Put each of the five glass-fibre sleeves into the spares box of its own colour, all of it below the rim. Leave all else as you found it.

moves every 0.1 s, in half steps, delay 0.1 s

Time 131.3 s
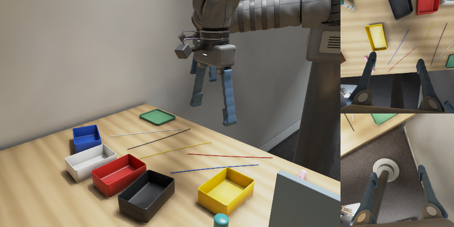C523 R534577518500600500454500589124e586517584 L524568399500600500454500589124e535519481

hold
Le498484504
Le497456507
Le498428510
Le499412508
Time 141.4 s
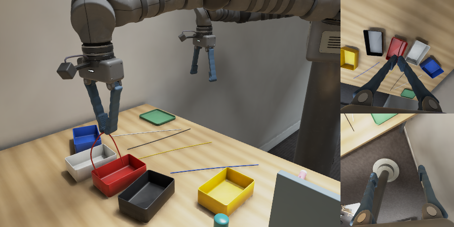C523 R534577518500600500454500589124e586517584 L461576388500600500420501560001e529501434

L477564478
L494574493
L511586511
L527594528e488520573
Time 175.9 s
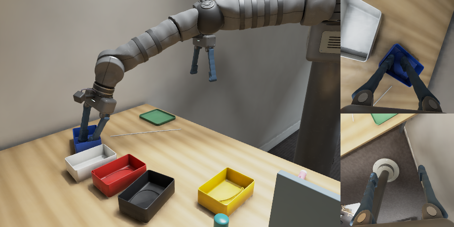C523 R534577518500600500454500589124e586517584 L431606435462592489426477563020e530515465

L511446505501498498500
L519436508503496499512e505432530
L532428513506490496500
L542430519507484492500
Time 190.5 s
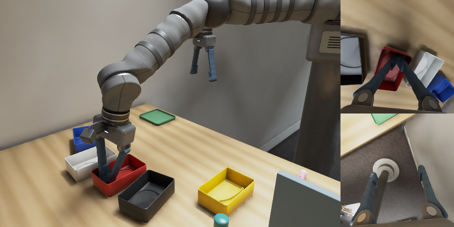C523 R534577518500600500454500589124e586517584 L457608389479598499420483557000e528508438

hold
L503476499
L504448500
L510408502
L519382506501500498540e506402528
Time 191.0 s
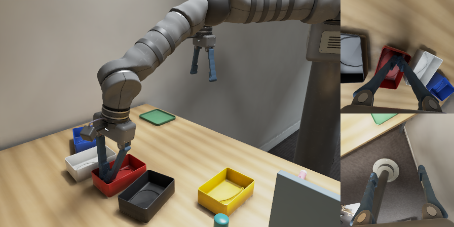C523 R534577518500600500454500589124e586517584 L458605389479598499420483557000e528506440

L535370510500500496540e513386538
L552368517500500494540
L567372521501500492540
L575378524501500492540
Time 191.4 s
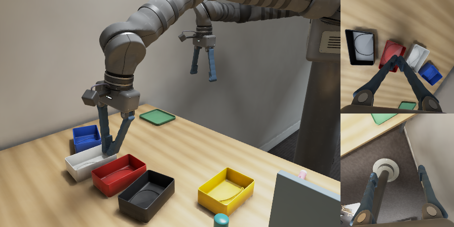C523 R534577518500600500454500589124e586517584 L462585391480598499419484557005e530488445

L571396522499500491540
L557420519499500491540
L536452512501500492540
L517478505502500494540
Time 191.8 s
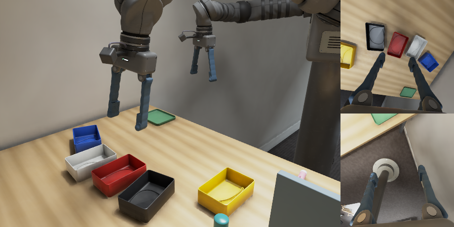C523 R534577518500600500454500589124e586517584 L474566395484599499419487557091e536471455

L507494503502500496500e504490495
hold
hold
hold
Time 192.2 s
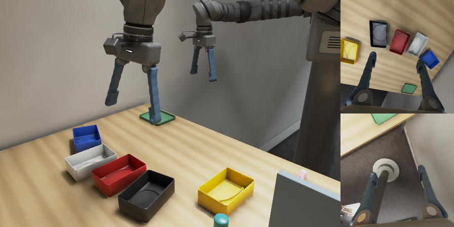C523 R534577518500600500454500589124e586517584 L476564395485599500419488557124e536470455

hold
hold
hold
hold
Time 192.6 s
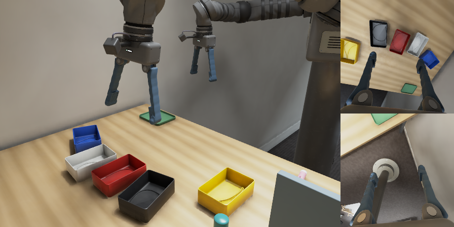C523 R534577518500600500454500589124e586517584 L476564395485599500419488557124e536470455

hold
hold
hold
hold
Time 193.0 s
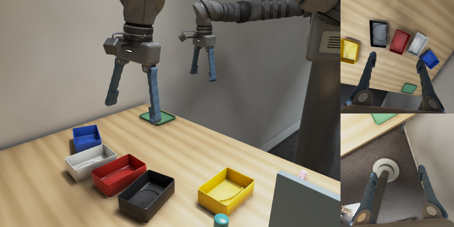C523 R534577518500600500454500589124e586517584 L476564395485599500419488557124e536470455

done
